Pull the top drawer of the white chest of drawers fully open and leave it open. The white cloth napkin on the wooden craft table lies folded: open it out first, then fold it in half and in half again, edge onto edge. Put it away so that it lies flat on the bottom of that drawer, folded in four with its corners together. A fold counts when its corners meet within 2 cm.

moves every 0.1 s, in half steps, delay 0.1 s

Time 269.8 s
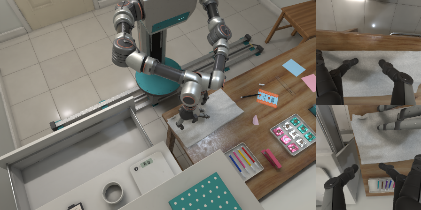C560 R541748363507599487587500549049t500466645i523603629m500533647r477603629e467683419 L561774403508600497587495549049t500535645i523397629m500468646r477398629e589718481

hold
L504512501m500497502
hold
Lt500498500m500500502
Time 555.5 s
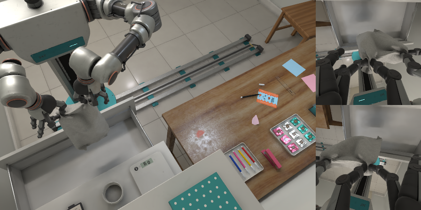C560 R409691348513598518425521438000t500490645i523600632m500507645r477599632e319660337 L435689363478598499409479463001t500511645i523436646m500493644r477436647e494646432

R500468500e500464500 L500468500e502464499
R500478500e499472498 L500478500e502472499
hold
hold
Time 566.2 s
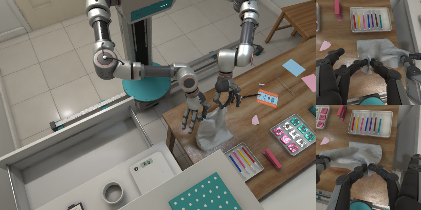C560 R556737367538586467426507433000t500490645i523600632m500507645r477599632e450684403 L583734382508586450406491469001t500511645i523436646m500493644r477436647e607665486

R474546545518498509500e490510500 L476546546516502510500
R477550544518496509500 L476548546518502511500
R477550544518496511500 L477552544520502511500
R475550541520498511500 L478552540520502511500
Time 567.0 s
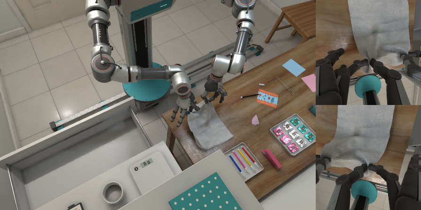C560 R545758386526596493426515434000t500490645i523600632m500507645r477599632e446691403 L572755401492596475407484467001t500511645i523436646m500493644r477436647e609677489

R489524518511500507500 L491526518511502505500
R495512511 L493514511
hold
hold
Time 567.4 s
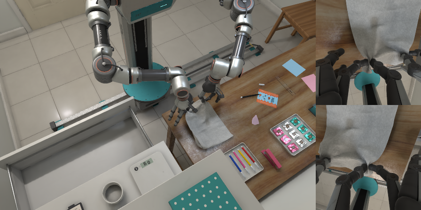C560 R543764391522598501426517435000t500490645i523600632m500507645r477599632e446694404 L570761405488598482407482467001t500511645i523436646m500493644r477436647e609681489

R500500500
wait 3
R498502500 L499500498
hold
hold
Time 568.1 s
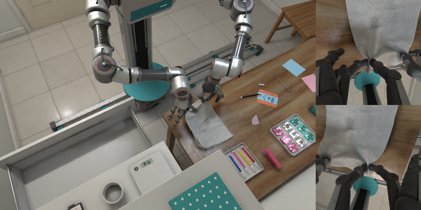C560 R543764391522598501426517435000t500490645i523600632m500507645r477599632e446694404 L569761405488598482407483467001t500511645i523436646m500493644r477436647e609681488

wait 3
Li500496501r500495500
Li500488497r500487497
Li500481493r500481493
Li500481492r500481492
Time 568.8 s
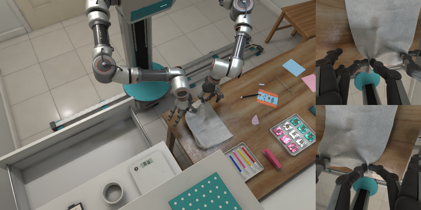C560 R543764391522598501426517435000t500490645i523600632m500507645r477599632e446694404 L569761405488598482407483467001t500511645i523429645m500493644r477429645e608681488

Li500485493r500484493
Li500490495r500489495
Li500492496r500491496
Li500493497r500492495
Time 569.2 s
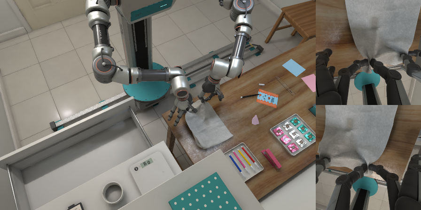C560 R543764391522598501426517435000t500490645i523600632m500507645r477599632e446694404 L569761405488598482407483467001t500511645i523411638m500493644r477410637e608681488

Li500494497r500492495
Li500494496r500494496
Li500495496
hold
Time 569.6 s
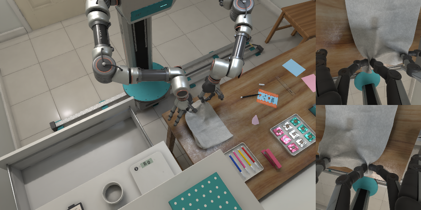C560 R543764391522598501426517435000t500490645i523600632m500507645r477599632e446694404 L569761405488598482407483467001t500511645i523403633m500493644r477400632e608681488

L500502500
R500502502503498497500 L500512502504498499500
R499504506504498493500e484500498 L499522506509494498500
R496506507505498489500 L496530507511494497500
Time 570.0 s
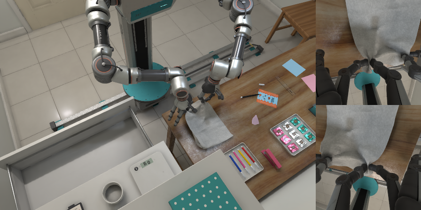C560 R543764391523597502427519434000t500490645i523600632m500507645r477599632e446694404 L569763406489598484408484465001t500511645i523401631m500493644r477400631e608681488

R494506507507498489500 L496532507512494495500
R496508507506498491500 L496530507512494495500
R497506505504498491500 L498528508511494497500
R499504506504500493500 L499524506509496496500
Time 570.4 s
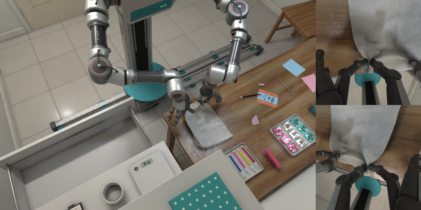C560 R542766393530595506429527434000t500490645i523600632m500507645r477599632e441696404 L569769407492599492409490460001t500511645i523401631m500493644r477400631e603684485

R499504506503500495500 L499518504509496498500
L498510501504498499500
R498502500500500498500
R500500500
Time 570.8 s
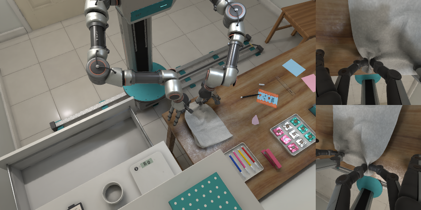C560 R542766394534594508431531435000t500490645i523600632m500507645r477599632e439697404 L568773408494600497410493458001t500511645i523401631m500493644r477400631e600687483

hold
hold
hold
R499502504 L499500506503500497500
R498502508 L495502511504500493500
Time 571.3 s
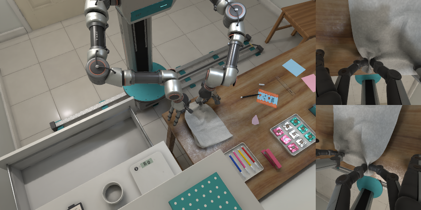C560 R542766394534594508431531435000t500490645i523600632m500507645r477599632e438697404 L568773408494600497410493458001t500511645i523401631m500493644r477400631e600687483

R496502507 L494508509
R496502507 L497512505501500496500
L499510504
hold
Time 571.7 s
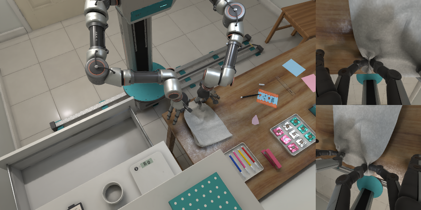C560 R541767395534594508431531435000t500490645i523600632m500507645r477599632e438698404 L567774410498600498410497457001t500511645i523401631m500493644r477400631e599686482

hold
hold
Lt500502500m500486502
Lm500484503
Lm500483503
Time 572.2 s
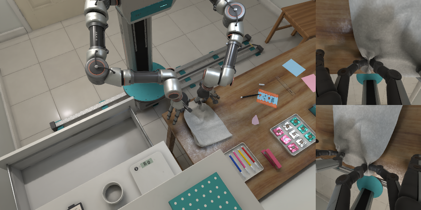C560 R541767395534594508431531435000t500490645i523600632m500507645r477599632e438698404 L567774410498600498410497457005t500511645i523401631m500489645r477400631e599686482

Lm500483502
Lm500482502
Lm500482501
Lm500482501
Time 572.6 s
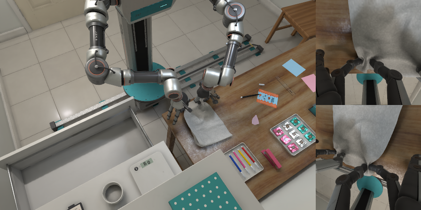C560 R541767395534594508431531435000t500490645i523600632m500507645r477599632e438698404 L567774410498600499410498457020t500512645i523401631m500475646r477400631e599686482

Lm500482500
Lm500485500
hold
Lm500492501
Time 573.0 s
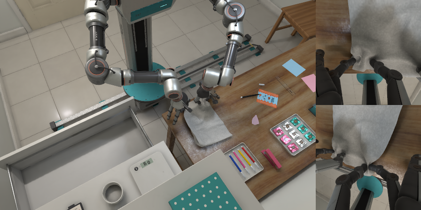C560 R541767395534594508431531435000t500490645i523600632m500507645r477599632e438698404 L567774410498600499410498457034t500512645i523401631m500460646r477400631e599686482

hold
hold
L503506497500492500500
L503506495500484500500
L503506495500482502500
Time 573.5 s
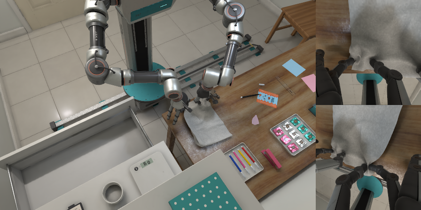C560 R541767395534594508431531435000t500490645i523600632m500507645r477599632e438698404 L567774410499600499411498455037t500512645i523401631m500457646r477400631e599686482

L503506495500482502500
L505506495500482502500
L505506495500482502500
L505506495500480500500
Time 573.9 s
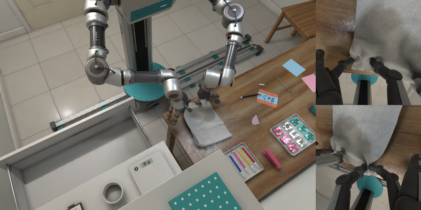C560 R541767395534594508431531435000t500490645i523600632m500507645r477599632e438698404 L568774409499600499417498444038t500512645i523401631m500456646r477400631e598686481

L505506495500482500500
L503506497500490502500
L502506499500496502500
hold
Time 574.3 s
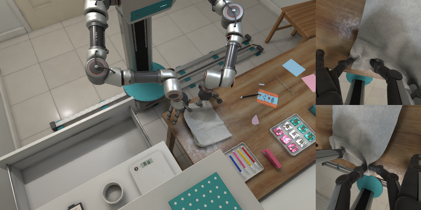C560 R541767395534594508431531435000t500490645i523600632m500507645r477599632e438698404 L569774408499600499424498435039t500512645i523401631m500456646r477400631e597686481

hold
L500504500508500492500
L499502498515502483500
L499502496512508486500
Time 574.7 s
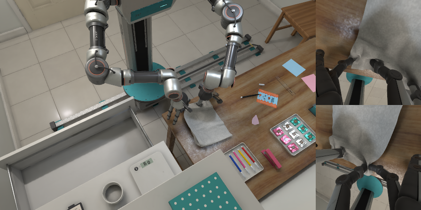C560 R541767395534594508431531435000t500490645i523600632m500507645r477599632e438698404 L569774408501600501425502434040t500513645i523401631m500455647r477400631e595686480

L503504497504514493500
L505504495500518498500
L505504495500518500500
L503504495500518500500
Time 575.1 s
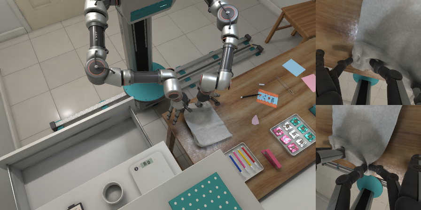C560 R541767395534594508431531435000t500490645i523600632m500507645r477599632e438698404 L569774407508600506419510442040t500512644i523401631m500454647r477400631e590686477

L503504495500518500500
L503504495
L502504499500504500500
hold
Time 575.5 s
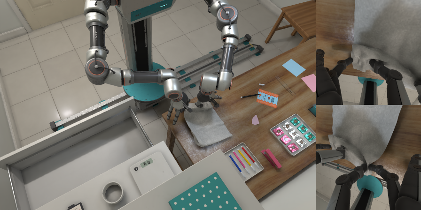C560 R541767395534594508431531435000t500490645i523600632m500507645r477599632e438698404 L570774406508600505413510451040t500512644i523401631m500454647r477400631e590686476

hold
L500502500504496491500
L498502500510494484500
L497502497511494482500
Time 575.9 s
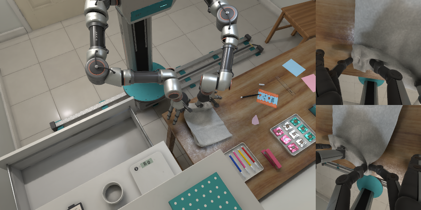C560 R541767395534594508431531435000t500490645i523600632m500507645r477599632e438698404 L570773406511599506414512451040t500512644i523400631m500454647r477400631e589686476

L497502497510494484500
L500502500507496489500
hold
hold
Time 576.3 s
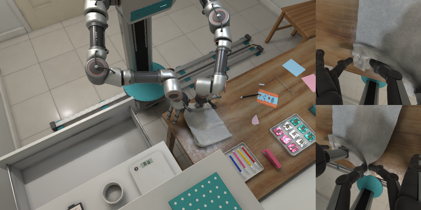C560 R541767395534594508431531435000t500490645i523600632m500507645r477599632e438698404 L569773406521597513418524449040t500512644i523400631m500454647r477400631e580687472

hold
L500504500m500506500
hold
Lm500506500
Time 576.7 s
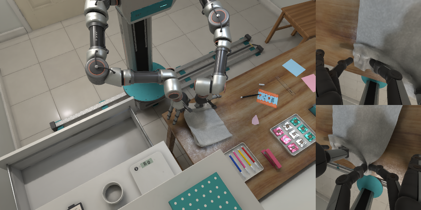C560 R541767395534594508431531435000t500489645i523600632m500507645r477599632e438698404 L569773406521597513418525448038t500511644i523400631m500456647r477400631e579687472

hold
hold
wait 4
L501504502496498507500
L503506503490498514500
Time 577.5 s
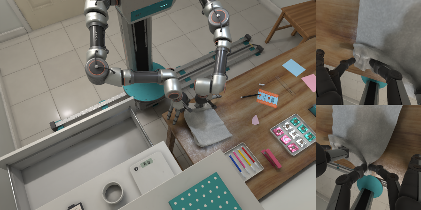C560 R541767395534594508431531435000t500489645i523600632m500507645r477599632e438698404 L569773406520597513418524448033t500511644i523400631m500460647r477400631e579687472

L504506501487498517500
L503504503489498520500
L503506503489498520500
L504506501489498518500
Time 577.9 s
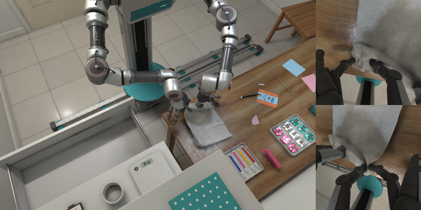C560 R541767395534594508431531435000t500489645i523600632m500507645r477599632e438698404 L570774406507600505417509446033t500511644i523400631m500460647r477400631e589686476

L502504500493498513500
hold
hold
hold
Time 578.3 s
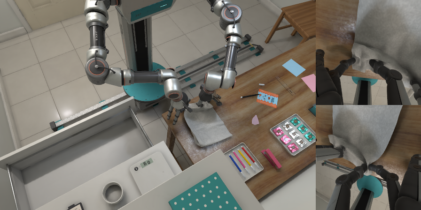C560 R541767395534594508431531435000t500490645i523600632m500507645r477599632e438698404 L570774406500600500417501444033t500511644i523400631m500460647r477400631e595687480

hold
Lm500515500
hold
hold
hold
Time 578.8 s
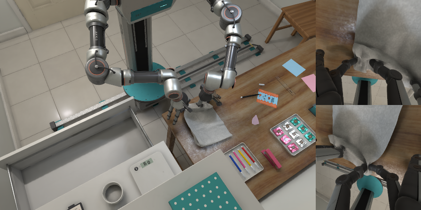C560 R541767395534594508431531435000t500490645i523600632m500507645r477599632e438698404 L570774406501600500417501444026t500511644i523400631m500468647r477400631e595687480

hold
hold
hold
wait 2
L500504500494500507500
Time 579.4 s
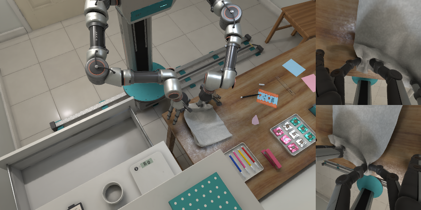C560 R541767395534594508431531435000t500490645i523600632m500507645r477599632e438698404 L570774406500600500417500444019t500511644i523400631m500474647r477400631e595687480

L502504500490500514500
hold
hold
L499506498500500502500
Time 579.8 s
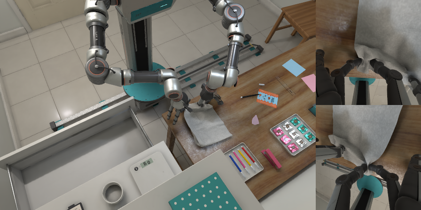C560 R541767395534594508431531435000t500490645i523600632m500507645r477599632e438698404 L570774406495600496417493444019t500512645i523400631m500476646r477400631e599688482

hold
hold
Lt500495499m500509501
Lm500514498
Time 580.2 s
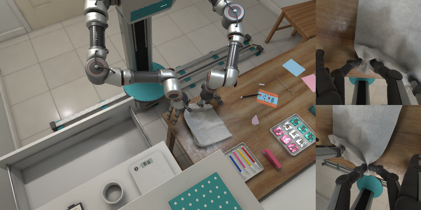C560 R541767395534594508431531435000t500490645i523600632m500507645r477599632e438698404 L570774406495600496417493444019t500513645i523400631m500476646r477400631e599688482

L498504500m500514498
Lm500515497
Lm500514496
Lm500511497
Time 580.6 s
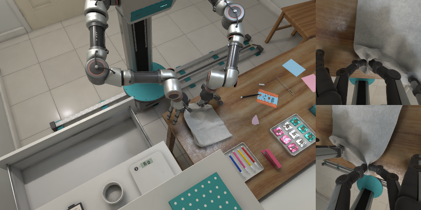C560 R541767395534594508431531435000t500490645i523600632m500507645r477599632e438698404 L570774406494600496417493444001t500509644i523400631m500490645r477400631e599688482

L500502500m500509497
hold
hold
R503492497 L498486501
R504480491500500502500 L498468501e510472502
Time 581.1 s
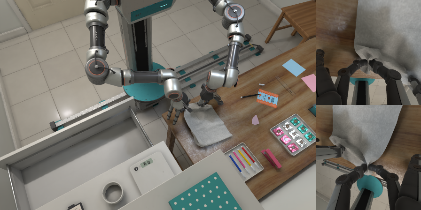C560 R541767395534594508431531435000t500490645i523600632m500507645r477599632e438698404 L570774406494600496417493444001t500510645i523400631m500491645r477400631e599688482

R507468487499500506500 L502450500496502501500
R508462485496500507500 L502442499493506502500
R510460486494502509500 L503438495491508504500
R510460486493502511500 L506440491488510505500
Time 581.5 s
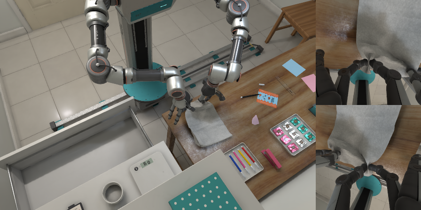C560 R542760392530595506429527434000t500490645i523600632m500507645r477599632e440694403 L570763406493599492416490447001t500511645i523400631m500492645r477400631e603681484

R509464488495502511500 L504444491488510505500
R507468487496502509500e521472497 L504448493489510503500
R507474489496500507500e517474498 L504456493491508504500
R504480493497500505500 L503466495493506502500
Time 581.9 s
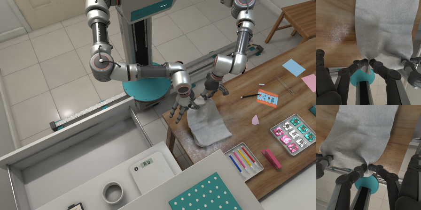C560 R544752389524597502427519435000t500490645i523600632m500507645r477599632e445688403 L571751404489598484412483455001t500511645i523400631m500492645r477400631e608675487

R503490497 L500482498
hold
hold
R500500500
R500500500
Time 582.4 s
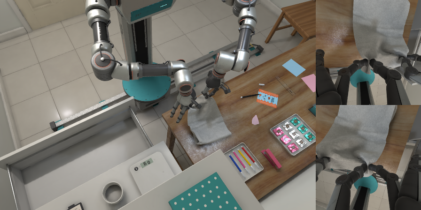C560 R545750389522598501426517434000t500490645i523600632m500507645r477599632e447686403 L571747403488598482412481457001t500511645i523400631m500492645r477400631e610673489

R500496498 L500496498498500500500
R501476494497500497500 L503476495494502499500
R504454491491502496500 L505452489491502496500
R505438487489502495500 L505436487489502493500
R506428485487500493500 L505430487488502491500
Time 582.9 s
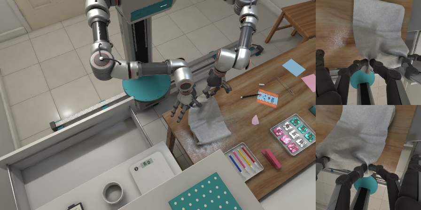C560 R545745387523597498426516434000t500490645i523600632m500507645r477599632e447684402 L572742402489597478411481458001t500511645i523400631m500492645r477400631e611670489

R506428483487500493500e489464495 L506428485488502491500
R506428485487502495500e493462496 L506430485487502493500
R505428487489502495500e497464497 L505428487489500493500
R504428491489500495500e492466498 L504426491491500494500
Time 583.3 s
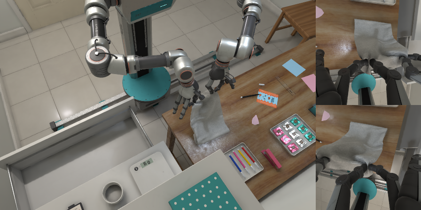C560 R546729384528595488427513433000t500490645i523600632m500507645r477599632e445676401 L573726399495595470409483461001t500511645i523400631m500492645r477400631e611661491

R501426496491500496500e495462497 L499426494491502494500
R498426500495500497500 L499426498493502496500
R497426503497500497500 L497426503497502497500
R494428507 L494428507499502498500
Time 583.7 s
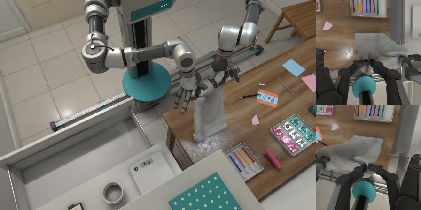C560 R547713383531593482427512433000t500490645i523600632m500507645r477599632e444668401 L574710397499593464408484463001t500511645i523400631m500492645r477400631e611652493

R494426509 L492428508499502498500
R491428510 L491428510
R490428514e497456503 L490428514500502500500e493458511
R489430518 L487430519502502500500
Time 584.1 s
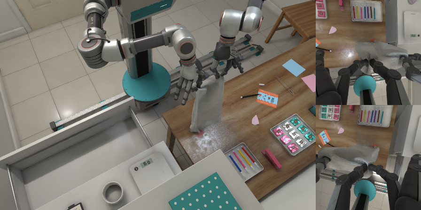C560 R545697384532593481427512433000t500490645i523600632m500507645r477599632e443661401 L572694399500593462408486464001t500511645i523400631m500492645r477400631e611644494

R485434527503500503500 L483432527504502501500
R479440534505500503500 L479438534505502503500
R475446541507498504500 L475448541507502504500
R472454549511498505500 L472458549511502505500
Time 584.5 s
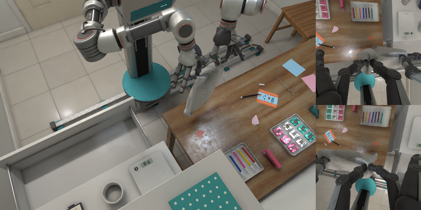C560 R542682390531593483427512433000t500490645i523600632m500507645r477599632e441653402 L569679405498593464407485465001t500511645i523400631m500492645r477400631e610636497

R468464554513500507500 L470464554511500507500
R468472554511500507500 L470472556513500507500
R471478551511498507500e484478504 L473476551511500507500
R474480545511498505500 L474480545509500506500
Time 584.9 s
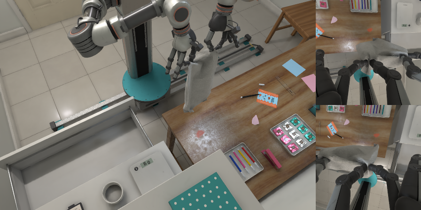C560 R535674401527596490427514433000t500490645i523600632m500507645r477599632e438648403 L562671416494596472408484465001t500511645i523400631m500492645r477400631e610632501

R481484536509500504500 L478486538509502504500
R485490527507500504500 L483488527507502504500
R490494514 L493492513
L499498504502500500500
